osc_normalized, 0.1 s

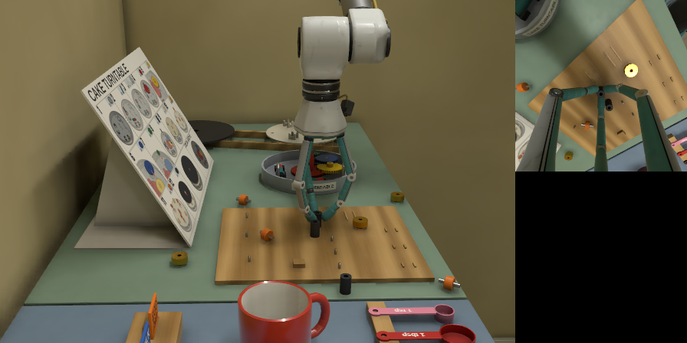R 458 -271 32, 0 0 -100, 4 100 0, 13, tips 0 -12 200, 10 6 200, -13 7 200. Base. Camera 910 558 459, -36 -87 -35, -92 38 -1

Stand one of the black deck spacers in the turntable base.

[0.000, 0.000, 0.000, 0.000, 0.000, 0.000, 1.00, 0.000, 0.007, -0.003, -0.007, -0.003, -0.003, 0.007, -0.004, -0.002, 0.000, 0.000, 0.000]
